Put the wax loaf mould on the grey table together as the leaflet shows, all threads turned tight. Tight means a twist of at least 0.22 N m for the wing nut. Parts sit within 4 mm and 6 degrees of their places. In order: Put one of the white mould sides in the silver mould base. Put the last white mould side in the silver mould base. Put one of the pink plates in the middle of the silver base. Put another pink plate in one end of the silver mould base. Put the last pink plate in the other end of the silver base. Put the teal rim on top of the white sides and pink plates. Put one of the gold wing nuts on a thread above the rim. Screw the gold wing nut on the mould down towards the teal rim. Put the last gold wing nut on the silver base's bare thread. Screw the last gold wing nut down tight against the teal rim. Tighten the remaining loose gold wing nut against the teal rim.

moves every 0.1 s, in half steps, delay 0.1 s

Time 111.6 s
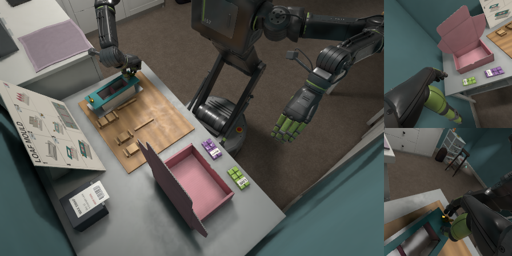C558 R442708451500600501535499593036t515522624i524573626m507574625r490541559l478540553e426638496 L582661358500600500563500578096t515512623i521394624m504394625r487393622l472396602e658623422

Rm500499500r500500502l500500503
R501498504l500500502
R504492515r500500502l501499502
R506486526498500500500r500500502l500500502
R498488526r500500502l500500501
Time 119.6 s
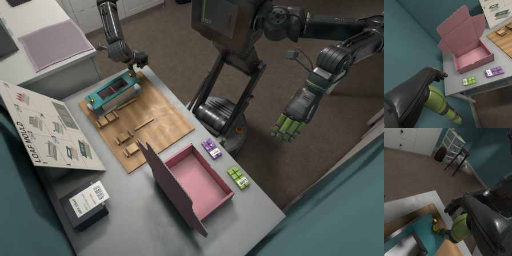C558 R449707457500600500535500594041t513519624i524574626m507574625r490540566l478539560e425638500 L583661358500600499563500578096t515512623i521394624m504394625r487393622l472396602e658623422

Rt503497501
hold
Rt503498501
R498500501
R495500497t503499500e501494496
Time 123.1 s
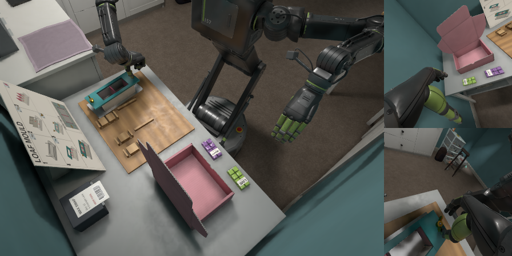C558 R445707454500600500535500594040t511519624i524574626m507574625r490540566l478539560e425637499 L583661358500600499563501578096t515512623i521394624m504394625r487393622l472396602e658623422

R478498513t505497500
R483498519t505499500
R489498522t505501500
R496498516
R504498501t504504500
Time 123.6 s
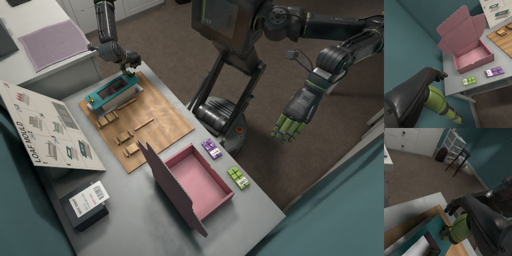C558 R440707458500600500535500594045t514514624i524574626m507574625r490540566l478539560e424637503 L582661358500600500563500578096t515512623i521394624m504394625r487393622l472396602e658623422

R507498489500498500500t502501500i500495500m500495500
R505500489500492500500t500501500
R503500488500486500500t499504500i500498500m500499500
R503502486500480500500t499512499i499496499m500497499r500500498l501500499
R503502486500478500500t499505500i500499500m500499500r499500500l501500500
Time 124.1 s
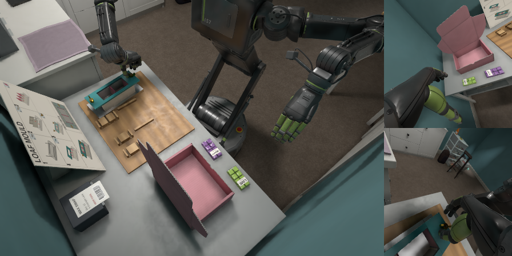C558 R442707455500600500530500595038t516517624i524570626m506570625r490540566l478539560e425638499 L582661358500600499563500578096t515512623i521394624m504394625r487393622l472396602e658623422

R503500488500482500500t499504500r500500501
R501500494500488500500t500505499i500497499m500497499r500501500l500500499
Rt500499500i500500499m499500500r501500500l500500501
Rt500499500i500501500m500501500l500500501
Rm500502501r500500501l500500501
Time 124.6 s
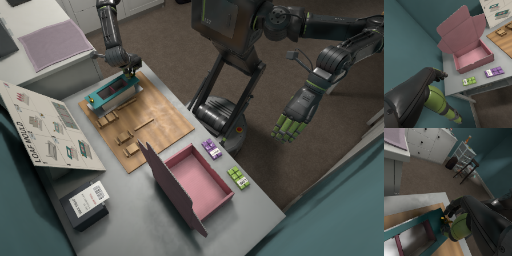C558 R442708452500600501517499599026t515526624i523567625m506568624r490541566l479539559e426638495 L583661358500600500563500578096t515512623i521394624m504394625r487393622l472396602e658623422

R500498502
R498498501t500504500i500496500m500496500
R495496503m500495500
Rt500504500i500496500
R497498503t500503500r500500499l500500499
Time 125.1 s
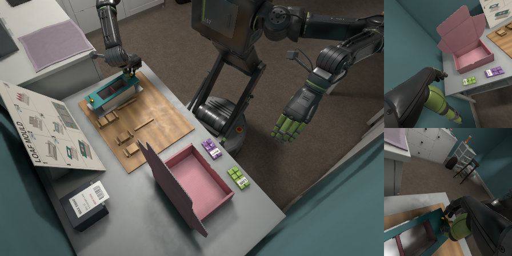C558 R442707452500600501517499599023t515527624i524566625m506565625r490540566l479539560e426638495 L583661358500600500563500578096t515512623i521394624m504394625r487393622l472396602e658623422

Rt501515496i499493498m500493497r500500497l500500498
Rt500503500i500496500m500495500r499500500l501500500
Rt500500501i500497501r500500501
Rt500493502i501499501m500498501l500500501
Rt500503499i500499499m500498499l500500499
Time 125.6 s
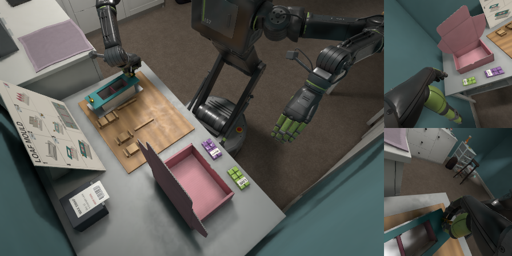C558 R441707452500600501517499599013t515532624i524560626m506560625r490540566l479539560e426638495 L583661358500600499563500578096t515512623i521394624m504394625r487393622l472396602e658623422

Rr500500498
Rt500507498i499498499m500497499l500500498
Rt500504499
R499498504498504501500r500500499
R499498504498520501500e498492508
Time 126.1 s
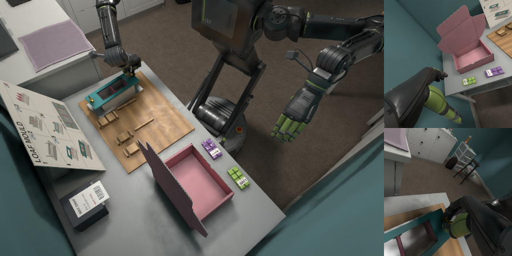C558 R441707452500600501517499599007t515536623i523558624m506559625r490540564l479539558e426638495 L583661358500600500563500578096t515512623i521394624m504394625r487393622l472396602e658623422

R501500504500540500500
R501500504500560500500
R499500504498576500500t501502500
R499500504498582500500e490506543
R501500504498584500500
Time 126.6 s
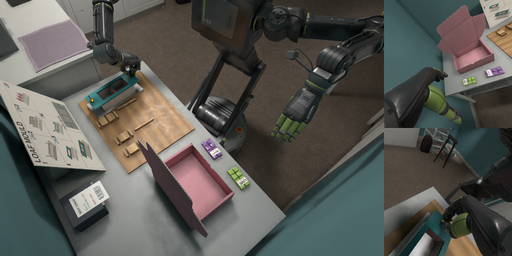C558 R442707453500600500568500573007t514536623i523557624m507560625r490540564l479539558e424639503 L582661358500600499563500578096t515512623i521394624m504394625r487393622l472396602e658623422

R501500504498584500500t502504499i500499500m499495498r500500499l500501499
R501500504498584500500t502505499e489506563
R501500502500584500500t502506499i500498500m499494498
R501500502500584500500r500501499l501500499e495500571
R501500502498584500500t502507498i500498499m500493497
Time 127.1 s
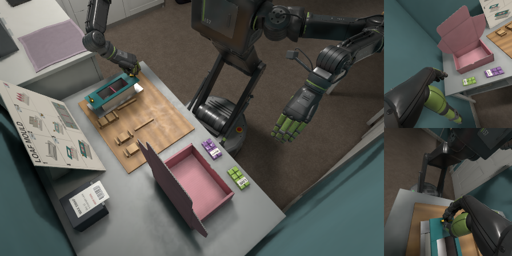C558 R442707453499600501600501503005t514537623i523556624m506559625r490541563l478540557e422640520 L582661358500600499563500578096t515512623i521394624m504394625r487393622l472396602e658623422

R501500502498584500500t502508498i500498500m500492497e502498577
R502500500498584500500t503509497i500498499r500500499l500500499
R502500500498584500500t503510497i500498499m499491496r500500498
R502502500498586500500t504511496i500497499m499489495l500501498e513490565 Le500502500
R502502499500584500500t504512496r499501498
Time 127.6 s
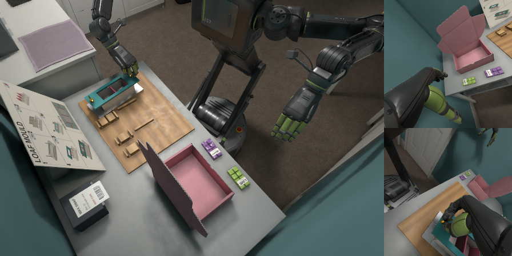C558 R443707453499600500578501438004t513537623i523553623m507560626r490541561l479540555e423639536 L582661359500600499563500578096t515512623i521394624m504394625r487393622l472396602e658623422

R500502498500578500500t506513496i499498500m499488495r499501498l500501498
R498502500500572500500t507514495r500501497l500501498
R498502500500568500500t504512496i500501500m499490496l500501498
R498502500500568502500t504509497i501502501m499491497r500501498
R498502500500566502500t504506498i501503501m499493497l500500499e503516511 Le500500500
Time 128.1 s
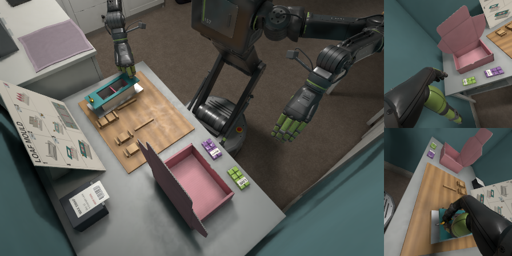C558 R443707452499600501516501401005t509537623i523551623m508561626r490542557l478542552e427637548 L583661359500600499563501578096t515512623i521394624m504394625r487393622l472396602e658623422

R496502499500552500500t506506499i500503501
R494502501500536500500t508506499m498493497
R492500500500528500500t509508499
R492502500502528500500t509509498m498492497
R491502502501528502500t509510498i500499500
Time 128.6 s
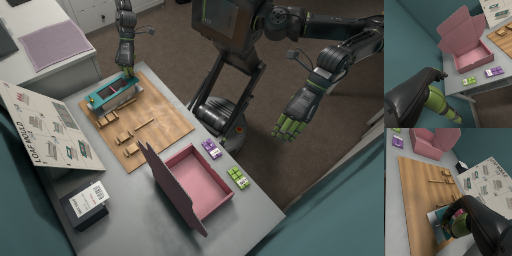C558 R444707452500600500483500402009t507534623i523554624m508562626r490543557l478542551e426640548 L583661359500600499563501578096t515512623i521394624m504394625r487393622l472396602e658623422

R493502502501526502500r500500499
R498500501500498500500
hold
hold
hold
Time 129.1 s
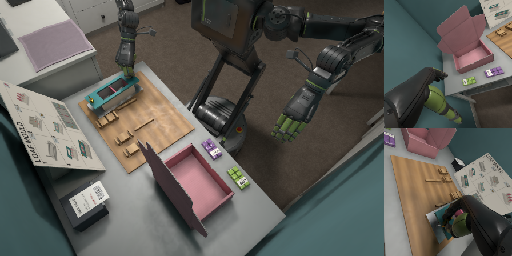C558 R444707452500600500480500402007t506536623i523553624m507562626r490543556l478542551e426640548 L582661359500600499563501578096t515512623i521394624m504394625r487393622l472396602e658623422

hold
R498500501502474500500
R498500501502446500500t510506499i500502500m499494497r500500501l500500501
R498500501500434498500t509500500i501506501m499499498r500499504
R500500502500434498500t507495501i501510502m499503500r500498508l501497505
R500500500500434500500t505494501m499504500r500499505l501498505
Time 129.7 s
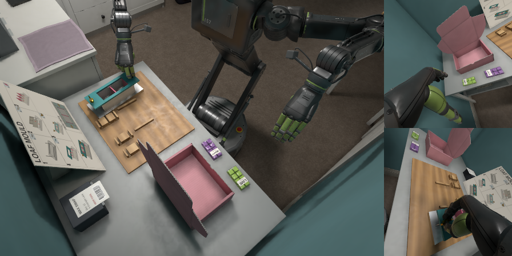C558 R443707452500600501511501401008t510535623i523556624m507561625r490542558l478542552e427639548 L582661359500600499563501578096t515512623i521394624m504394625r487393622l472396602e658623422

R502500499500432500500t504494501
R502492499498442500500t501497500i500502500r500500502l500500502
R502478500498468500500t500499500l500500502
R500464502r500500502e502486500
R500450502r500500502l501500502e501482502
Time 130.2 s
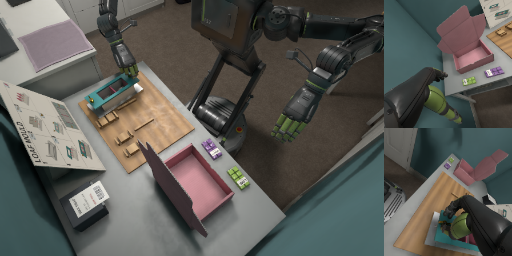C558 R444705452500600500558500419020t516529624i524564626m506564625r490541564l478539558e425640543 L582661358500600499563500578096t515512623i521394624m504394625r487393622l472396602e658623422

R501446502e503482505
R500454502r500499501
R500470502502500500500
hold
hold
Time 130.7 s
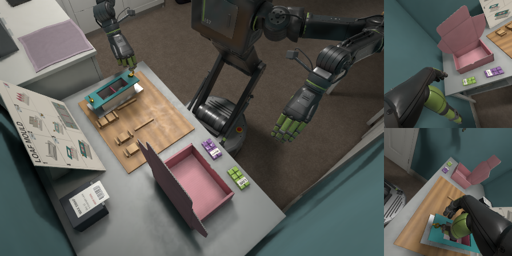C558 R444693452500600501558501419021t515529624i524564626m506564625r490540566l479539560e425636544 L583661359500600499563501578096t515512623i521394624m504394625r487393622l472396602e658623422

R500500502
hold
B502501504
B510504517
B521509535
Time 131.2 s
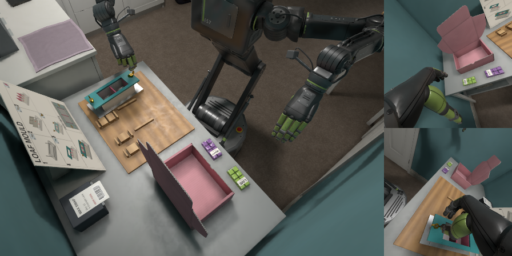C558 R444693449500600500560500420021t515529624i524564626m506564625r490540566l479539560e424636540 L585660359500600499562501579096t515512623i521394624m504394625r487393622l472396602e659623422

B531513550
B534515556
B532514552
B524511539
B512506521
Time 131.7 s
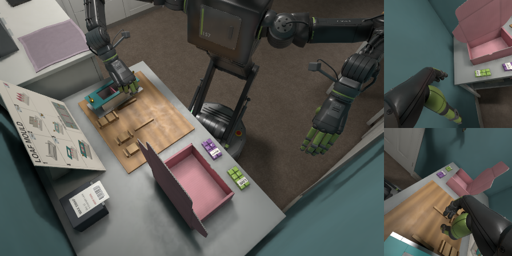C558 R449694414500600501573501431020t515529624i524564626m506564625r490540566l479539560e415636506 L603661348500600500547500588096t515512623i521394624m504394625r487393622l472396602e665623425

hold
hold
hold
hold
hold
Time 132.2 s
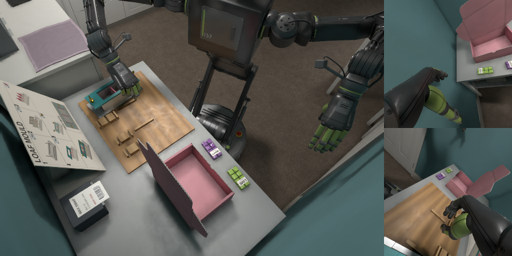C558 R451693412500600500574501433020t515529624i524564626m506564625r490540566l479539560e414636498 L606660350500600499546501589096t515512623i521394624m504394625r487393622l472396602e667623427

hold
hold
hold
R491498504500494500500
R481498504500484500500
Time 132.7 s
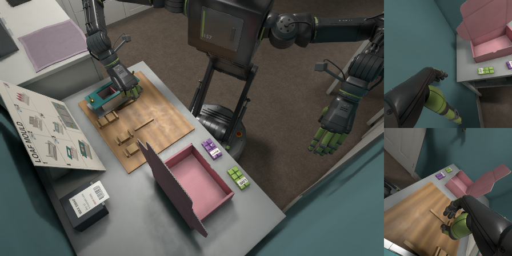C558 R450694411500600501575501434020t515529624i524564626m506564625r490540566l479539560e414636497 L606661349500600499546501589096t515512623i521394624m504394625r487393622l472396602e667623427

R462500503500472500500
R445500505500458500500
R428498507500444500500
R418498509500434500500
R414500508500430500500
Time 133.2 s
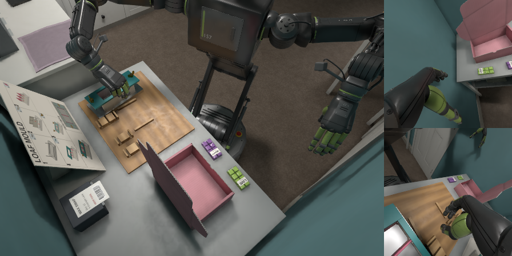C558 R437694412499600500594501465020t515529624i524564626m506564625r490540566l479539560e414637493 L606661349500600499546501589096t515512623i521394624m504394625r487393622l472396602e667623427

R410500507500430500500e505496427
R409502509500430500500e509492420
R413506510501430502500
R424520508501438502500
R438528508501450502500
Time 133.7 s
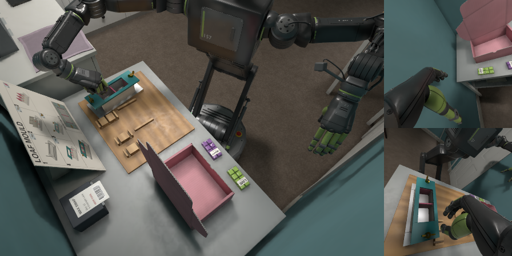C558 R414695414501600500596500528020t515529624i524564626m506564625r490540566l479539560e416637474 L606661349500600499546500589096t515512623i521394624m504394625r487393622l472396602e667623427

R455526506501466502500
R472518504501478502500
R489510503
R497502503
hold
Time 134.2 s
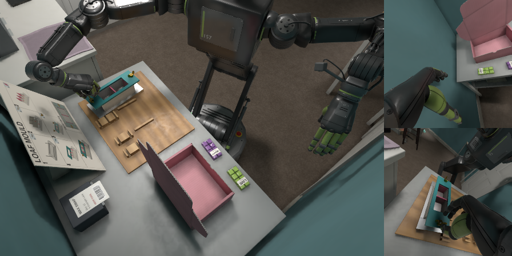C558 R405701415500600500587500549020t515529624i524564626m506564625r490540566l479539560e419640463 L606661349500600499546500589096t515512623i521394624m504394625r487393622l472396602e667623427

hold
R500506502
R500514502
R499520504
R499524506
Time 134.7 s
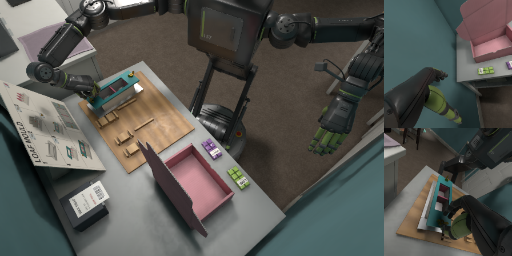C558 R405703415500600500587500549020t515529624i524564626m506564625r490540566l479539560e419641463 L606661349500600499546500589096t515512623i521394624m504394625r487393622l472396602e667623427

R499522506
R501516504
R501508502
hold
R500498502
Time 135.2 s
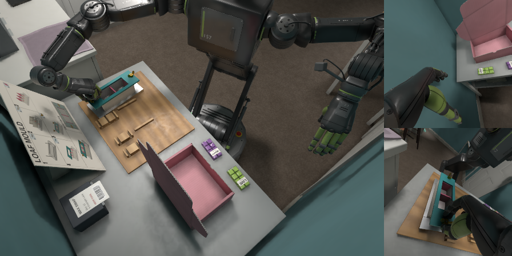C558 R405708416500600500587500549020t515529624i524564626m506564625r490540566l479539560e419644463 L606661349500600499546500589096t515512623i521394624m504394625r487393622l472396602e667623427

Rt500505500i500494500m500495500
hold
Rt500505500m500495500
Rt500504499i500497499m500498499
R501498502500502500500t501515495i499493497m500494497r500500498l500500498
R501498502500518500500t502523491i498489496m500490495r500500497
